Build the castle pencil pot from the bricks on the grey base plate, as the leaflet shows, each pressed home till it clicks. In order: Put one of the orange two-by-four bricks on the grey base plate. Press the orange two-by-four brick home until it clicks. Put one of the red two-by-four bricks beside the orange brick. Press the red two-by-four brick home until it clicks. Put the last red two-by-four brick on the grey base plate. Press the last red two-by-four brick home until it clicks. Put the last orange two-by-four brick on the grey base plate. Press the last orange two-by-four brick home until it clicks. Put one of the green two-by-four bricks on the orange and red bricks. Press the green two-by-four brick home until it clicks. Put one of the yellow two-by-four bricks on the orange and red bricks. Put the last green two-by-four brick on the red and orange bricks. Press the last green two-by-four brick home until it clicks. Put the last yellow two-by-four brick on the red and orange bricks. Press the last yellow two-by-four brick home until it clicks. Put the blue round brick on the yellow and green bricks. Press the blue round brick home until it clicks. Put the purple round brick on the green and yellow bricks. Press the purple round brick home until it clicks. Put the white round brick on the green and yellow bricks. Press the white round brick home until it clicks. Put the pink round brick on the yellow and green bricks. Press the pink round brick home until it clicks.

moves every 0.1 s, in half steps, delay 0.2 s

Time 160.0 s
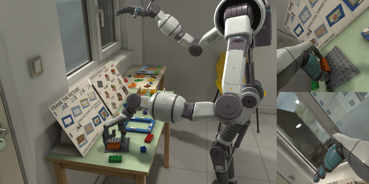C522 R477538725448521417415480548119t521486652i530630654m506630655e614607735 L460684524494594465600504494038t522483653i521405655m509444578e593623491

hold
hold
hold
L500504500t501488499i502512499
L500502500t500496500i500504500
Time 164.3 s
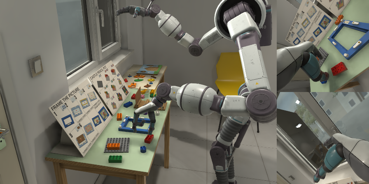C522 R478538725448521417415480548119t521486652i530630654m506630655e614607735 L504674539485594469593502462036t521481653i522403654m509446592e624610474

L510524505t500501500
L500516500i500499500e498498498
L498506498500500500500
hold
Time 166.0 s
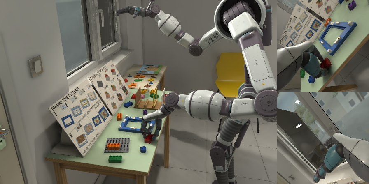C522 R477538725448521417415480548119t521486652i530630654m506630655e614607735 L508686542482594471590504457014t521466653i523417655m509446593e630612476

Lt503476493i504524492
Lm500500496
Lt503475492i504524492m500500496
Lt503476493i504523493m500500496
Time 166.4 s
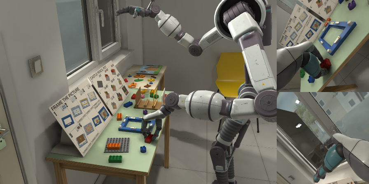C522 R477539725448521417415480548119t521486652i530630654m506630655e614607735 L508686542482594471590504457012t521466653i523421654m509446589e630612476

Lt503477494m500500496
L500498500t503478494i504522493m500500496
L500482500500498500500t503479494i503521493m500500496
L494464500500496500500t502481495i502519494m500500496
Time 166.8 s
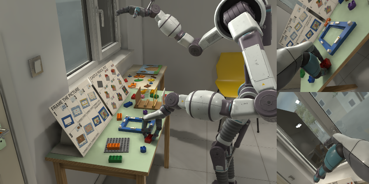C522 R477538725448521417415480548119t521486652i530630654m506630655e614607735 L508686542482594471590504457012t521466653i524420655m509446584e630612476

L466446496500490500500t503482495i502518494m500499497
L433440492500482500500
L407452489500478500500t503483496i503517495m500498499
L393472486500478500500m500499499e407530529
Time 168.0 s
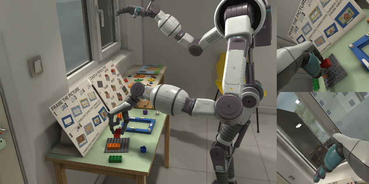C522 R477539725448521417415480548119t521486652i530630654m506630655e614607735 L461673536494594467600503492014t522466653i524420655m509444579e588624495

L500516500
L502508500
hold
hold
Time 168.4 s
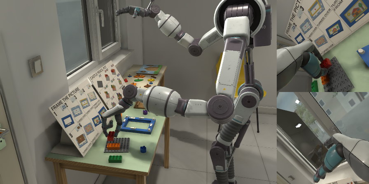C522 R477539725448521417415480548119t521486652i530630654m506630655e614607735 L457676536495594467600503495014t522466653i523420655m509444579e587625497

L500502500
hold
L500502500
L500506502500498500500
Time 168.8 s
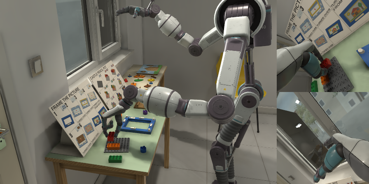C522 R477539725448521417415480548119t521486652i530630654m506630655e614607735 L457676536495594467600504495014t522466653i523420655m509444579e587625497

L500512504
L500516504
L500518502
L500520498
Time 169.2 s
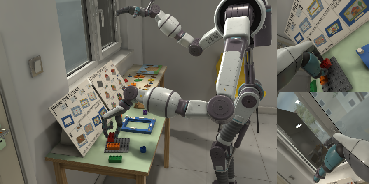C522 R477539725448521417415480548119t521486652i530630654m506630655e614607735 L457678536495594467600504495014t522466653i523420655m509444579e587626498

L500520496
L500516496
L500514500
L500512500
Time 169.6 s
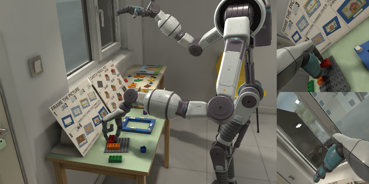C522 R477539725448521417415480548119t521486652i530630654m506630655e614607735 L457682536495594467600504495014t522466653i523420655m509444579e588627499

L500508500
L502504500
L504506500
L500506500
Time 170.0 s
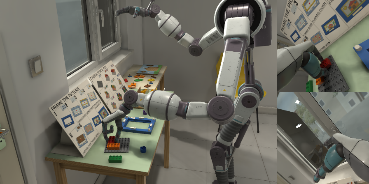C522 R477538725448521417415480548119t521486652i530630654m506630655e614607735 L457683536495594467600504495013t521466653i523420655m509444579e588627500

L496506500
L498508500
L500510500
hold
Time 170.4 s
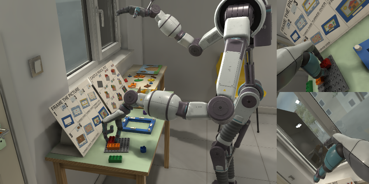C522 R478539725448521417415480548119t521486652i530630654m506630655e614607735 L457684536495594467600504495013t521466653i523420655m509444579e588628500

hold
L502504500t501491498i501509498
L502502500t500501500i500501500
L500500500i500499500
L500498500t500501500
L500486500t500501500
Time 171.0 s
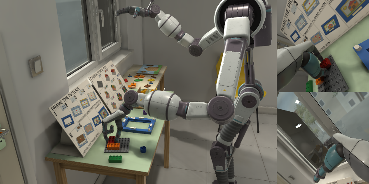C522 R477539725448521417415481548119t521486652i530630654m506630655e614607735 L457684536495594467600504495015t521467653i523419655m509444579e588628500

L500474500i500499500
L502464500500498500500t500505500i499495500m500500501
L508466500500498496500t501507500i499491499m500501506e493488486
L520476501499496490500t501505500i499493499m500502509e491488486
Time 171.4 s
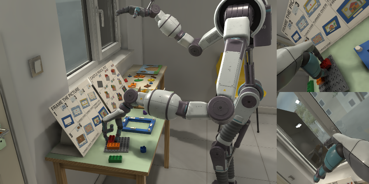C522 R477538725448521417415480548119t521486652i530630654m506630655e614607735 L457680536495594467600504496017t521469653i523418655m509444579e588627499

L532490502499494484500i500496500m500502509
L534502502499494482500m500500507
L526506501499496486500m500499505
L514512501i500501500m500499504
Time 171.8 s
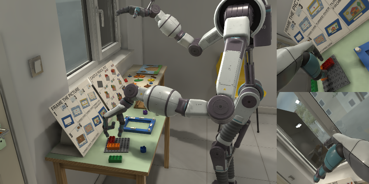C522 R477539725448521417415480548119t521486652i530630654m506630655e614607735 L462676536503594466600497499026t521474653i522410654m509446588e587625497

L504520500
L500526500
L500530500
L502540500
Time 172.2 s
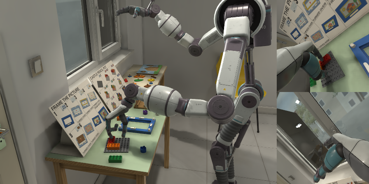C522 R477538725448521417415480548119t521486652i530630654m506630655e614607735 L464679536507594466600493500026t522474653i522411654m509446592e587626498

L504546500i500498500
L504544500
L506540500i499495502
L506518500i499494502
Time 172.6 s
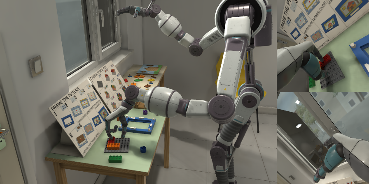C522 R478538725448521417415480548119t521486652i530630654m506630655e614607735 L464680536504594465600496500024t522474653i523414653m509446593e588627499

L506494500i499493503
L502478500i499494502
L498466500
L498470500i500502499
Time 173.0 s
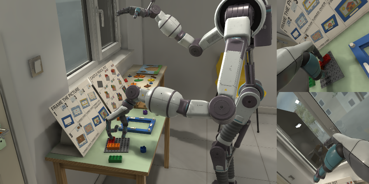C522 R477539725448521417415481548119t521486652i530630654m506630655e614607735 L465679536506594466600494500027t522474653i522408655m509445593e588626497

hold
Li501503499
hold
Li500501500
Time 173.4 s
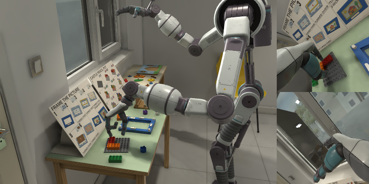C522 R478538725448521417415480548119t521486652i530630654m506630655e614607735 L465674536507594466600492500027t522474653i522409655m509445593e586625497

hold
L502492500500502498500t500504500i499496500
L500476502502508498500t500508500i499492500
L501448512504516500500t500511500i500489500
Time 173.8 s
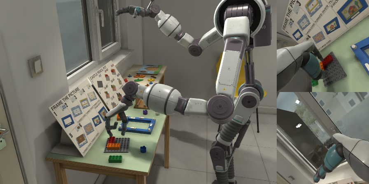C522 R477538725448521417415480548119t521486652i530630654m506630655e614607735 L464675536507594466600492500026t522474653i522410655m509445593e586625497

L504418530508528500500t500512501i500489500
L509406556510534499500t500512500i500489500
L514414579510536499500t500511500i500489500e479468475
L517436599512538499500t500510500i500490500
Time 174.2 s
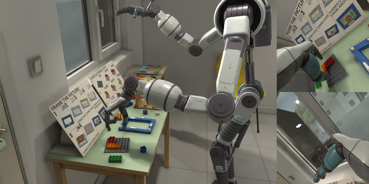C522 R477538725448521417415480548119t521486652i530630654m506630655e614607735 L465662540503595468599492485045t521487653i522398655m509445593e584619491

L516450611512538497500
L516466617512536497500
L515476621512536495500
L517486623512538495500
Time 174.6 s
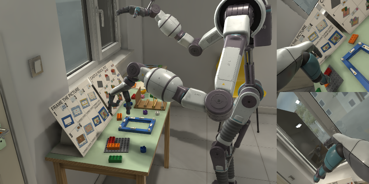C522 R477538725448521417415480548119t521486652i530630654m506630655e614607735 L468649561496597475591494459062t521498653i522386655m509445593e578616491

L517492623512538495500
L517498623512538495500
L515500623512536493500
L515502625512536493500
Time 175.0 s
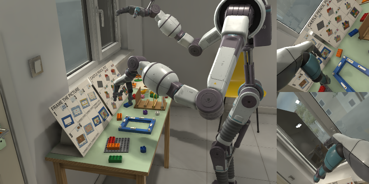C522 R477538725448521417415480548119t521486652i530630654m506630655e614607735 L472646586493598483577495437062t521499653i522386655m509445593e570618498

L515502625512536493500e458520566
L515502625512538491500e456520572
L515502625510538491500e454518579
L515502625510536491500
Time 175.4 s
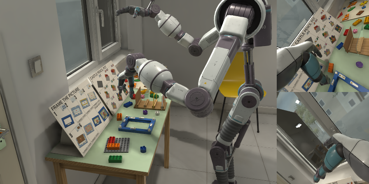C522 R477538725448521417415480548119t521486652i530630654m506630655e614607735 L476646612494599492558497419062t521498653i522386655m509445593e561621512

L513502625510536491500
L513504625510536491500
L513510625507536490500
L513516623507536490500
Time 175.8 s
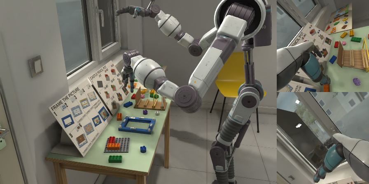C522 R477538725448521417415480548119t521486652i530630654m506630655e614607735 L480646637499600498535498406062t521498653i522386655m509445593e551623530

L513520621505536490500
L512532620505536490500
L510544616505536490500
L510562606505536490500
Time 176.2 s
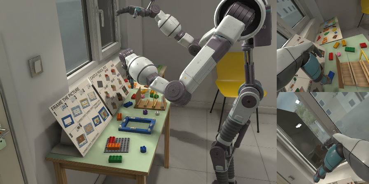C522 R477539725448521417415480548119t521486652i530630654m506630655e614607735 L484649663506600501509500400062t521498653i522386655m509445593e543623551

L509580592503534490500
L508592568502532492500
L504592542502530492500
L501576520502522494500
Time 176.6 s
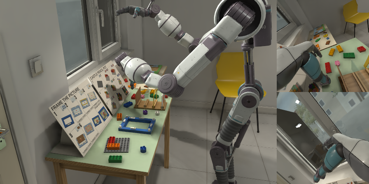C522 R477539725448521417415480548119t521486652i530630654m506630655e614607735 L487663684514599500483502401062t521498653i522386655m509445593e539621573

L500552506
L500528500
L500512498500500502500
L500504498
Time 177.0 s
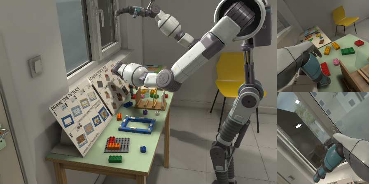C522 R477539725448521417415480548119t521486652i530630654m506630655e614607735 L487677688518598498471504404062t521498653i522386655m509445593e539620581

L500502500
hold
hold
hold
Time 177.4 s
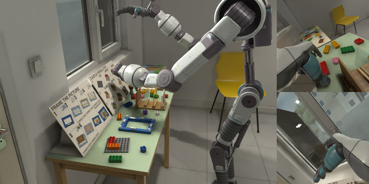C522 R477538725448521417415480548119t521486652i530630654m506630655e614607735 L488678688517598498471504405062t521498653i522386655m509445593e540620581

L496508502t500497500i500502500
L494520504t500494500i500506500
L494528506t500491500i500509500
L496528504t500489500i500511500
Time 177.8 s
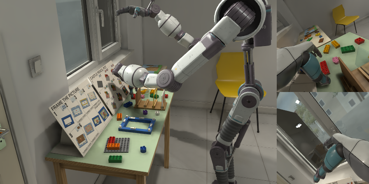C522 R477538725448521417415480548119t521486652i530630654m506630655e614607735 L487680688517598498470504405059t521496653i522388655m509445593e540619582

L498522502502500500500t500490500i500511500
L500516500t500490500i500511500
Lt500492500i500504500
Lt500503500
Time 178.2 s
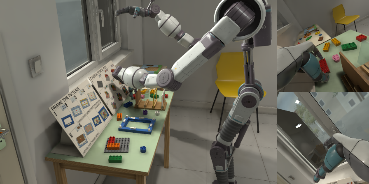C522 R477539725448521417415480548119t521486652i530630654m506630655e614607735 L486685689518598499471505405040t521484653i522402655m509445593e540620584

Lt500493499i501510499m500500499
L500502500t501483498i502521497m500501496
Lt502472495i504528494
Lt502474496i504525495m500500496
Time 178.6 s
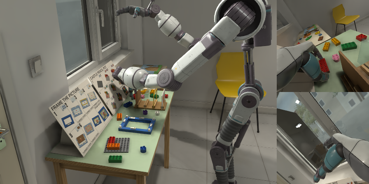C522 R477539725448521417415480548119t521486652i530630654m506630655e614607735 L486685689518598499471504405038t521484653i522405655m509446591e540620584

Lm500500496
Lt501477497i502522496m500500496
Lt501478497i501520496m500500496
Lt501480497i501519497m500500496
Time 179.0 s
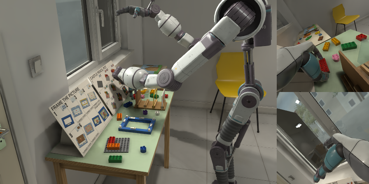C522 R477539725448521417415480548119t521486652i530630654m506630655e614607735 L486685689518598499471504405037t521483653i522405655m509446586e540620584

Lt501481498i502517498m500500496
L500498500t501482498i502516498m500500496
L500480500t501484498i502516498m500499497
L500452498500496500500i502515498
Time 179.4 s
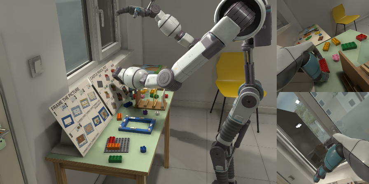C522 R477539725448521417415480548119t521486652i530630654m506630655e614607735 L487685689518598499471504405037t521483653i521405655m509446581e540620584

L498414494500482500500t501485498m500498498
L499390486500464500500i502514498m500499499
L500382470500450500500t501486499
L499386450500442500500e525524413
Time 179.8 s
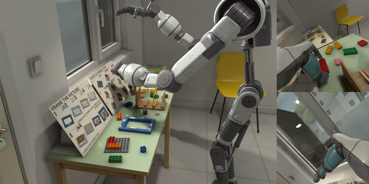C522 R477539725448521417415480548119t521486652i530630654m506630655e614607735 L486670688517599501483504402038t521483653i521405655m509444579e540621576

L498398428500440500500e531524406
L497410414500440498500t501485498e535522404
L496426398500440498500e539520402
L494438390500438500500e545518405
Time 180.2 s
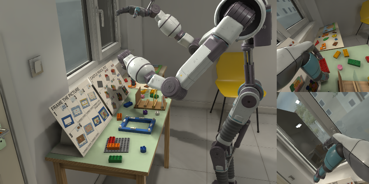C522 R477538725448521417415480548119t521486652i530630654m506630655e614607735 L485648675515599508524504403038t521483653i521405655m509444579e545625557

L494452382500438500500e551516407
L495462378500440500500e555516413
L497474374500440500500e560516421
L495482374498440500500e562514429
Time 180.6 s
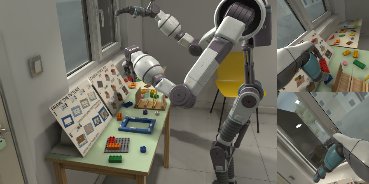C522 R477538725448521417415480548119t521486652i530630654m506630655e614607735 L483637651510598515563505423038t521483653i522405655m509444579e555629538

L493488372498440500500e563512439
L495492372498438498500
L495498372498438498500
L495498372496438500500
